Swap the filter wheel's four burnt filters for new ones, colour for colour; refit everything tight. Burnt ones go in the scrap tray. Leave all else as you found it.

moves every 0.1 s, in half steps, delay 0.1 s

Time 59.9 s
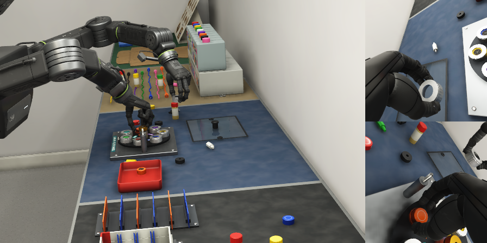C517 R456640706500600500585500553028t512518604i520558605m505560605r491536547l482535543e419569624 L486623718500600500440500580029t511482604i520441606m505440605r492464546l482465542e421576790

R514436432500488500500t501500500r500499504l500499503 L421504466
R525440399500484500500l500500505 L401506457t503482495e483480515
R530450378500480500500i500501501m501500500r500500502 L390510452
R531458376500480500500 L388520451
R527466388500482500500r500500502e456514419 L398536458
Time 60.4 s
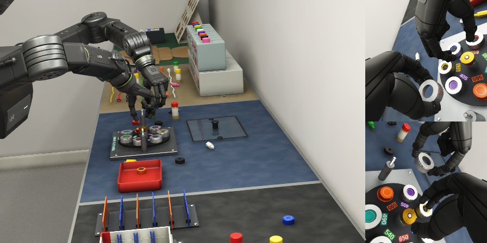C517 R461627687500600500579500562030t513518604i520561605m505561605r491534552l482533549e411564609 L466625709500600500440500580029t512482604i520441606m505440605r492464546l482465542e417573793

R522474414500486500500r500500502 L431554473
R516480436498490499500l501500501 L466568486
R509488465r500500502 L489564498
L497550501
L497534501
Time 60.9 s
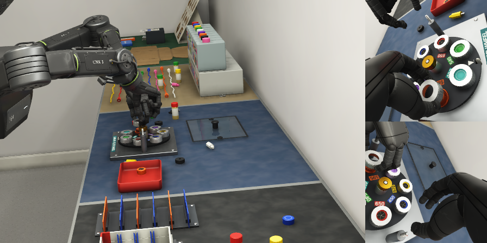C517 R465622671500600500573500569030t513518604i520561606m506561605r491534555l482533550e404567595 L455637705500600500440500580029t512482604i520441606m505440605r492464546l482465542e418576793

L497524501
L497514501
hold
R498500499
L498500499
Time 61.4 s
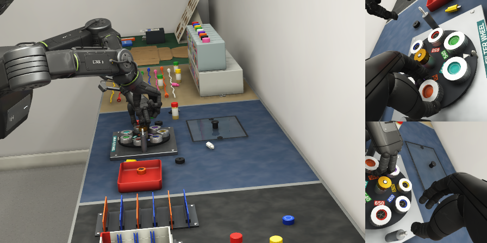C517 R465622671500600500573500569030t513518604i520561606m506561605r491534556l482533550e404567595 L455642705500600500440500580029t512482604i520441606m505440605r492464546l482465542e419579793

hold
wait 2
Lt503481495m500508498
hold
hold
Lt501490498i499505499m500504499
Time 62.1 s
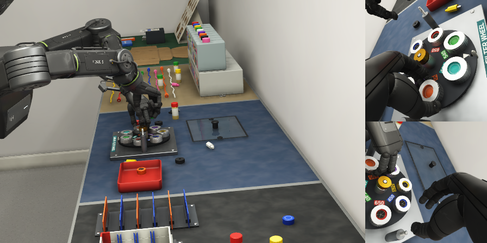C517 R465622671500600500573500568030t513518604i520561606m506561605r491534556l482533550e404567595 L455642705500600500440500580029t513482604i520441606m505440605r492464546l482465542e419579793

R497498498 L497498501500498500500t499500500i500501500m500500499
L497498501500496500500t500501500i500499500m500499500
Lt500501500i500498500m500498500
L498494499500500500500t500501500i500498500m500498500
L498486499500504500500t500502500i500498500m500498500
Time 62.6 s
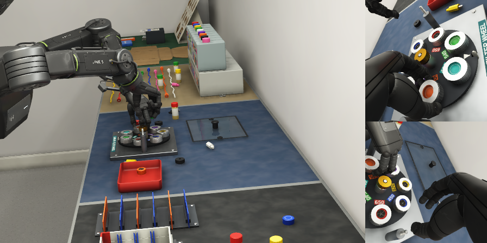C517 R465622670500600500573500568030t513518604i520561606m506561605r491534556l482533550e403567595 L455642705500600500439500579033t512484604i520439606m505438605r492464546l482465542e419579793

L498478499e497486501
L497474501e497482498
L497480501t500499500i500498500r500501501l500501501
Lt500499500i500499500r500502505l500502504
Lr500501504l501503504
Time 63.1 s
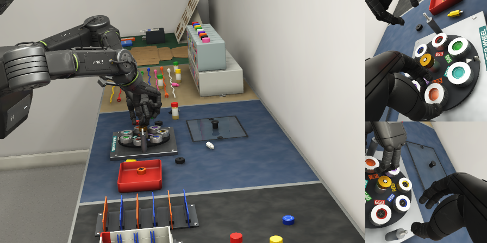C517 R465622670500600500573500568030t513518604i520561606m506561605r491534556l482533550e403567595 L455637705500600500440500580036t512486604i520436606m505437605r492465547l481465543e418576793

Lr500501506l501501505
hold
Lt500497500i500504499m500502500r500501504l500500503
Lt500492500i500510499m500508500l500500502
Lt500489500i500506500m500511500
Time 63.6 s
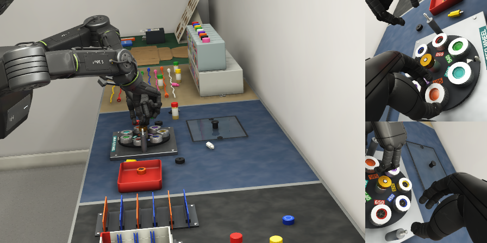C517 R465622670500600500573500568030t513518604i520561606m506561605r491534556l482533550e403567595 L455637705500600500440500580033t512484604i520439605m505438605r492466555l482467549e418576793

Lt500496500i500504500m500505500
Lt500496500i500504500m500504500
Lt501495499i500503499m500503499
Lt503477491i498511496m499512495r500499498l500500499
Lt500499500i500501500m500501500r500499500l501500500
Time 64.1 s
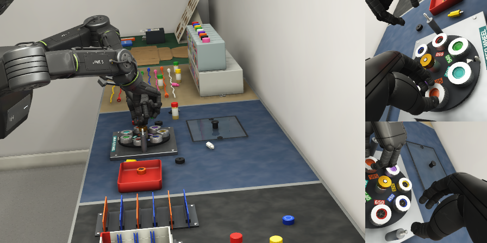C517 R465622670500600500573500568030t513518604i520561606m506561605r491534556l482533550e403567595 L455637705499600500440500580012t513473604i520447605m505448605r492467555l482467550e418576793

Lt501485494i499508498m500507497r500500499l500500499
L498504499t499511504i501495502m501495503r500500501l500500501
L500508500t499509503i501496502
L500512500
L497514501
